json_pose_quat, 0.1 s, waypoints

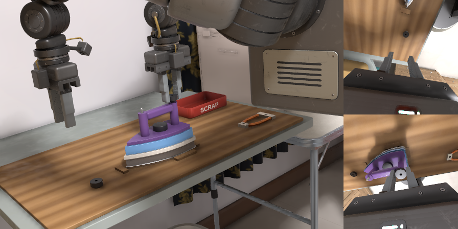R 472 -26 932, 0 0 -100, -21 -98 0, 28. L 524 268 962, 0 0 -100, -98 21 0, 40. Base. Camera -222 796 1237, 62 -72 -31, -78 -62 -10
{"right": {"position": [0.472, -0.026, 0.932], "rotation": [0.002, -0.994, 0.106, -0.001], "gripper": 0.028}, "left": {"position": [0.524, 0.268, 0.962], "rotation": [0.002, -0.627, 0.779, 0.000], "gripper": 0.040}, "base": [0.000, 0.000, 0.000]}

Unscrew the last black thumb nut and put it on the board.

{"right": {"position": [0.472, -0.025, 0.932], "rotation": [0.002, -0.921, 0.390, -0.002], "gripper": 0.037}}
